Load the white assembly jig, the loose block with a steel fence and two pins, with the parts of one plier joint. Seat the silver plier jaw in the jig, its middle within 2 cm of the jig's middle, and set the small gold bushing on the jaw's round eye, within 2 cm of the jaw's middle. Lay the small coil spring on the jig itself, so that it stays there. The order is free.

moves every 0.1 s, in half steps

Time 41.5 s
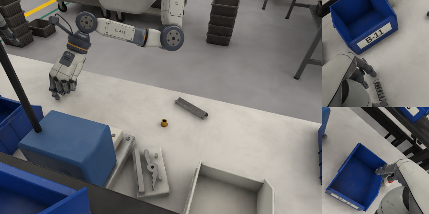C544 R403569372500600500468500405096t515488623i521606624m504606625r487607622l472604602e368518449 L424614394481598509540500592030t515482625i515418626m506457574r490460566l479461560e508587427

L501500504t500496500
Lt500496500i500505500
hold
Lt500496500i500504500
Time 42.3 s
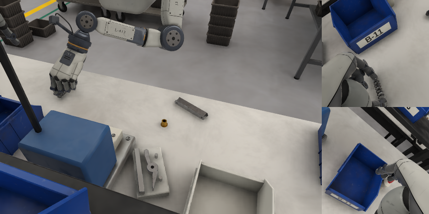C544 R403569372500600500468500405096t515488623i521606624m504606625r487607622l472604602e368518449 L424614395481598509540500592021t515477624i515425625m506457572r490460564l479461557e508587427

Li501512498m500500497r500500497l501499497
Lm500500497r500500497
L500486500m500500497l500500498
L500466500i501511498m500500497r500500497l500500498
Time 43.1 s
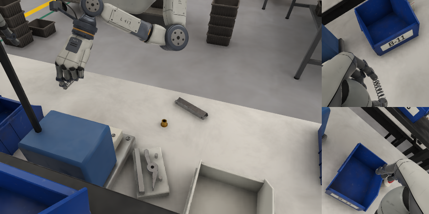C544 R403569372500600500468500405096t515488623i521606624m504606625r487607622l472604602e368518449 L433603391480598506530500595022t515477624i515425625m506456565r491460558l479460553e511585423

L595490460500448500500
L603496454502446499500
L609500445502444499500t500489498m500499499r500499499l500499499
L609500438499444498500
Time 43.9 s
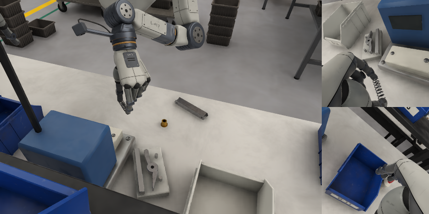C544 R403569372500600500468500405096t515488623i521606624m504606625r487607622l472604602e368518449 L479601360482598489445499584022t515477624i515425625m506455563r490457556l478458551e524584423

L576498408499444498500
L570498410499446498500
L560500420500450500500
L546502435500458500500
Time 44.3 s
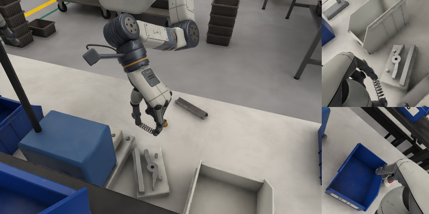C544 R403569372500600500468500405096t515488623i521606624m504606625r487607622l472604602e368518449 L493602341488598484417499556022t515477624i515425625m506455563r490457556l478458551e518579415

L531508454497472500500
L523514467497486500500
L514514479
L506506491
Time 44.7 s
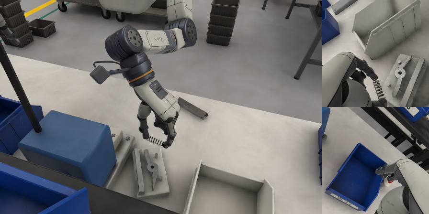C544 R403569372500600500468500405096t515488623i521606624m504606625r487607622l472604602e368518449 L498604335489598482412499548022t515477624i515425625m506455563r490457556l478458551e516576411

hold
hold
L498516501499492498500
L497532500499484498500
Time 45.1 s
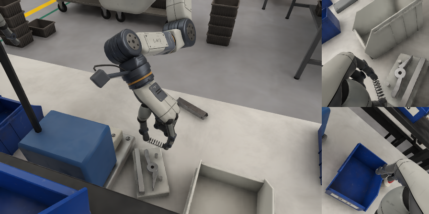C544 R403569372500600500468500405096t515488623i521606624m504606625r487607622l472604602e368518449 L498605335490598482411500546022t515477624i515425625m506455563r490457556l478458551e515576411

L496532498499486498500e489498498
L499524498
L502518499
L500516500
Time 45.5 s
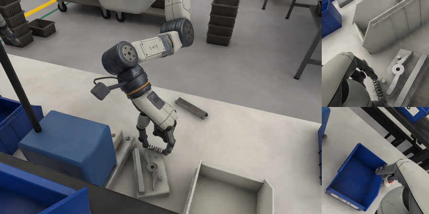C544 R403569372500600500468500405096t515488623i521606624m504606625r487607622l472604602e368518449 L497611334492598480409501541022t515477624i515425625m506455563r490457556l478458551e514576411

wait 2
L500506500
hold
Lt501492499i501508499
L500504500t500497500i500503500
L500500500t500501500i500499500
Lt500503500i500497500
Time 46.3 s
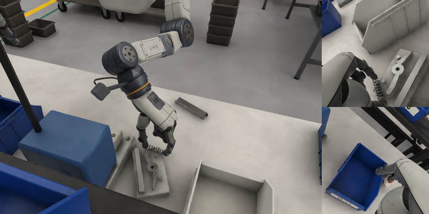C544 R403569372500600500468500405096t515488623i521606624m504606625r487607622l472604602e368518449 L497611334492598481409500541024t515479624i515424625m506455563r490457556l478458551e514576411

Lt500503500i500497500
hold
Lt500504500i500501500m500501503r500502502l500501502
Li500501500m500500506r500501504l500501503
Lm500500506r500502507l501502506
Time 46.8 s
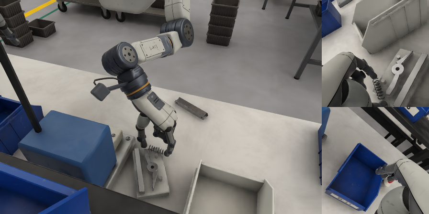C544 R403569372500600500468500405096t515488623i521606624m504606625r487607622l472604602e368518449 L497612334492598481409501541028t514483624i515422625m506456566r490458558l478459552e514576411

Lm500500506l500501504
Lm500500505r500500504
Lm500500504r500500502l500500502
L501490502t501501500m500500503r500500502
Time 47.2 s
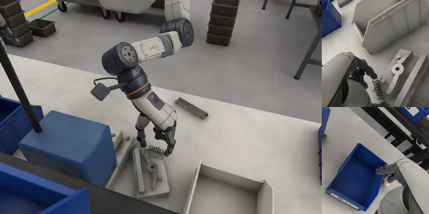C544 R403569372500600500468500405096t515488623i521606624m504606625r487607622l472604602e368518449 L497612334492598481409501541029t514484624i515422625m506456573r490459563l478460557e514576411

L500470503
L504458515502506499500t500495500i500505500r500501502l501501502
L509464538508518494500t500495500
L514480562516532491500t500499500i500501500
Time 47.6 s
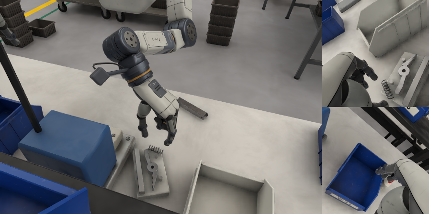C544 R403569372500600500468500405096t515488623i521606624m504606625r487607622l472604602e368518449 L498604339493598483411501546025t515481624i515426625m506456574r490460566l479461559e517577412

L515492576519542488500t500496499i500504499m500500499
L516502578519544488500t500498500i500501500m499500500
L515510566517538490500t500496500i500504500m500500499e557508532
L510516550514528492500t501493499i501507499m500500498r500500498l500499498
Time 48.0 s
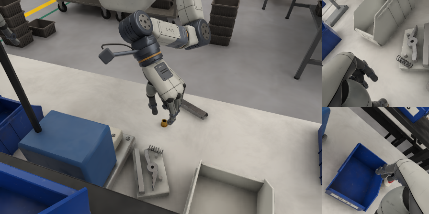C544 R403569372500600500468500405096t515488623i521606624m504606625r487607622l472604602e368518449 L502604355498600497430501571021t515478624i515428625m506456574r490460566l479461559e530581420

L507524532t500501500i500500501m500500501r499500500l500500501
L504524519i500498500r500500501l500500501
L502512509500500500500r500500501
L501502502
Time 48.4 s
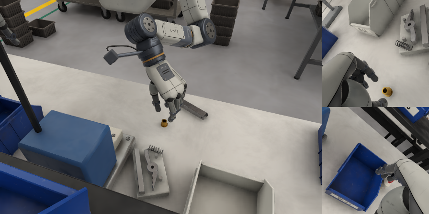C544 R403569372500600500468500405096t515488623i521606624m504606625r487607622l472604602e368518449 L503608361500600500434500575020t515478624i516429625m506456574r490460566l479461560e533582424

hold
hold
L500518497t500498500
L501534494t500494499i500504499m500500498r500500499l500500499
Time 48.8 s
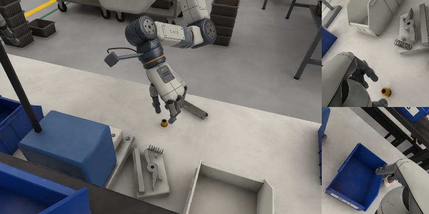C544 R403569372500600500468500405096t515488623i521606624m504606625r487607622l472604602e368518449 L503610360500600500434500575021t515478624i516428625m506456575r490460566l479461560e533582424

L500536497t500498500i499500500m500500499r499500500
L499528498t500495500i500504500m500500499r500500499
L499522498t500501501i500500501m500500501r500500501l500500501
L500514500t500498500i500502500r501500500l501500500
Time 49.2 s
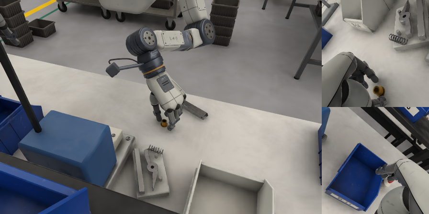C544 R403569372500600500468500405096t515488623i521606624m504606625r487607622l472604602e368518449 L503616359500600500434500575016t515474624i516431625m506456574r490460566l478461559e533583426

L501508502t500501500i499499500r500500501
Lt500502500i499500500
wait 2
R500500500 L500504503t500497501i500504501
L499500506
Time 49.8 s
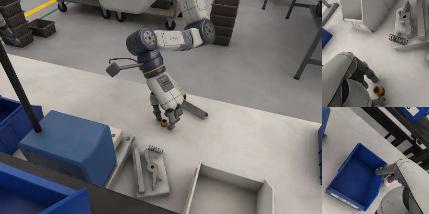C544 R403569372500600500468500405096t515488623i521606624m504606625r487607622l472604602e368518449 L503615359500600499434500575015t515474624i515432626m506456574r490460566l479461559e533583426

Lt500496500i500505500
Lt500495500i500508500
Lt500495500i500508500
Lt500496500i501508500
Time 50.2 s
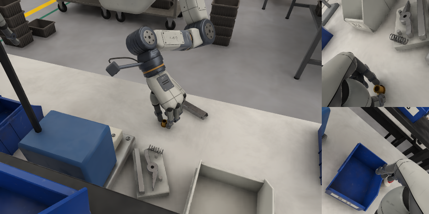C544 R403569372500600500468500405096t515488623i521606624m504606625r487607622l472604602e368518449 L503615360500600499434501575008t515469625i515437627m506456574r490460566l479461559e533583427

Lt500499500i501506499
Lt501495498i502509497m500500499r500500499
Lt501490497i502513496m500500497r500500497l500500498
Lt502486496i502513496
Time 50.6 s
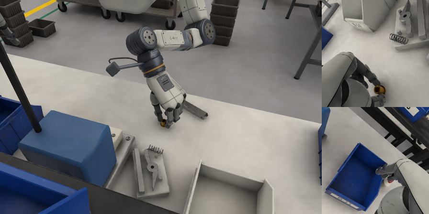C544 R403569372500600500468500405096t515488623i521606624m504606625r487607622l472604602e368518449 L503615360500600500434500575007t515470625i516440626m506456572r490460565l479461558e533583427

Lm500500497r500500497l501500497
Li502513496m500500497r500500497
L500500500m500500497r500500497l501499498
L500484500m500500497r500500497l500500498
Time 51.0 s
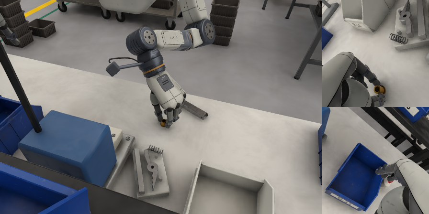C544 R403569372500600500468500405096t515488623i521606624m504606625r487607622l472604602e368518449 L503615360500600500434500575006t515469625i516440626m506456569r490460562l479461556e533583427

L499464496
L497448477500502500500m500500497r500500497l500500498
L492442453501506502500
L488456424503518500500
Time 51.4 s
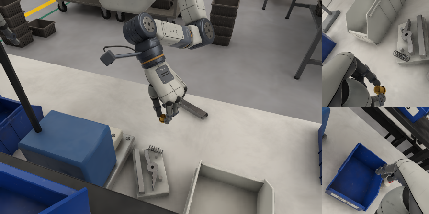C544 R403569372500600500468500405096t515488623i521606624m504606625r487607622l472604602e368518449 L502604353500600501437499578006t515469625i516440626m506456566r490460558l479460553e531580420

L485472404500528500500m500500497r500499498l500499498e485460441
L484484396500530500500
L484490396501530502500
L484496409500528503500m500499499r499498499l500499499
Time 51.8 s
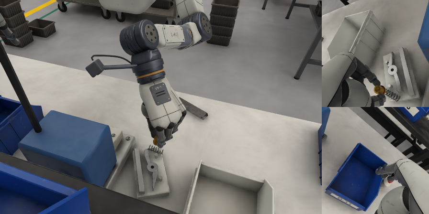C544 R403569372500600500468500405096t515488623i521606624m504606625r487607622l472604602e368518449 L498601331500600502456498590006t515469625i516440626m506456563r490459557l478459551e525571407

L488500424497522502500
L493508448497512500500
L496514468
L498512487
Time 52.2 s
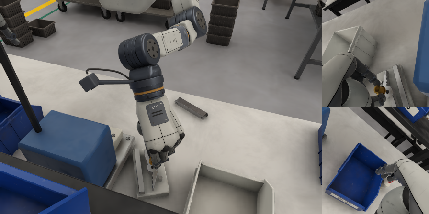C544 R403569372500600500468500405096t515488623i521606624m504606625r487607622l472604602e368518449 L496603321500600502463498593007t515469625i516440626m506455563r490458556l478459551e520565402

hold
hold
L500500500498500501500
L502502499
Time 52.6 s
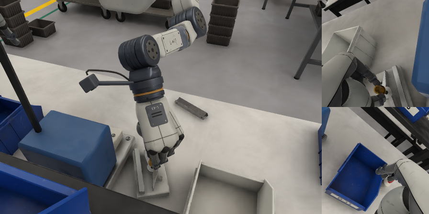C544 R403569372500600500468500405096t515488623i521606624m504606625r487607622l472604602e368518449 L496603320500600501463499593007t515469625i516440626m506455563r490458556l478459551e520566402

L500512500498500501500
L497520500
L497518500497500500500
L500514500
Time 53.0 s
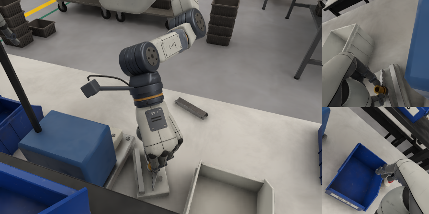C544 R403569372500600500468500405096t515488623i521606624m504606625r487607622l472604602e368518449 L496607320500600499463501593007t515469625i516440626m506455563r490458556l478459551e520567403

L500512500500500500500
L500510500
L500506500
hold
hold
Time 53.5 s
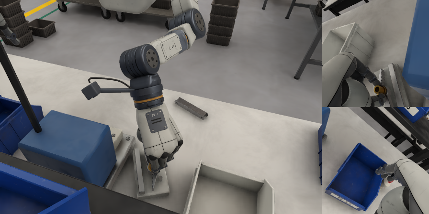C544 R403569372500600500468500405096t515488623i521606624m504606625r487607622l472604602e368518449 L496608320500600499463501593007t515469625i516440626m506455563r490458556l478459551e520567403

L500502500t502493498i501506498
L500500500t500499500i500499500
L500500500t500502500i500498500
Lt499504500i499496500
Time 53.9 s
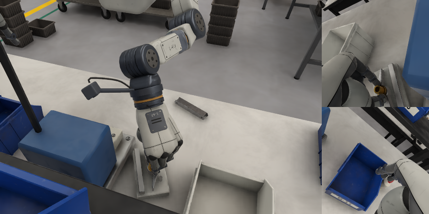C544 R403569372500600500468500405096t515488623i521606624m504606625r487607622l472604602e368518449 L496608320500600499463500593008t515470625i516439626m506455563r490458556l478459551e520567403

Lt500507499i499491499m500500502r500501502l500501501
Lm500502506r501503503l501502505
Lt500501500i500496500m500501504r500501506l500501504
Lm500501507r500501504l500501503
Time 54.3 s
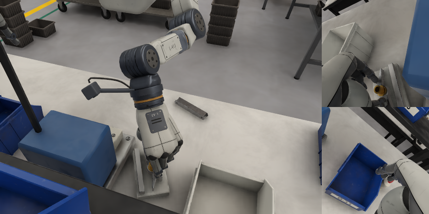C544 R403569372500600500468500405096t515488623i521606624m504606625r487607622l472604602e368518449 L496608320500600500463500593018t515477624i515430626m506456567r490460560l478460554e520567403

Li500502500m500500505r500500503l500501504
Lm500500505r500500502l501501504
L500496500t500499500r500500502
L500480500m500500502r500500502
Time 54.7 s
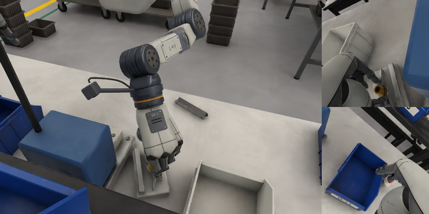C544 R403569372500600500468500405096t515488623i521606624m504606625r487607622l472604602e368518449 L496607320500600500463500593016t515475625i515432626m507457573r490460563l479461559e520567403

L503460500t500505500i500495500r500500502l500500501
L512440506t500514500i500487500r500500502
L523424510i500487500
L534426515
